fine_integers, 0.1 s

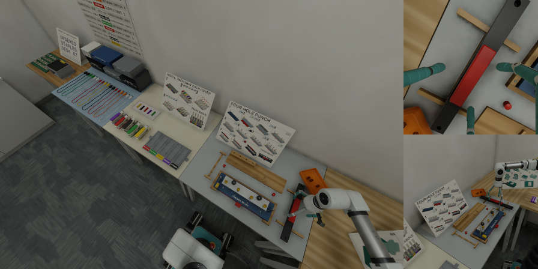R 483 -336 59, 0 0 -100, 0 100 0, 104, tips 0 -58 200, 51 29 200, -51 29 200. Base. Camera 92 27 1043, 45 29 -85, 54 -84 -1
48329,-33556,5858,40,31397,54,10389,0,-5829,19962,5060,2936,20000,-5050,2899,20004,0,0,0

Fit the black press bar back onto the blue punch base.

48282,-33625,5020,177,31406,70,10425,0,-5794,19958,5087,2964,19999,-5086,2910,20003,-5,7,1
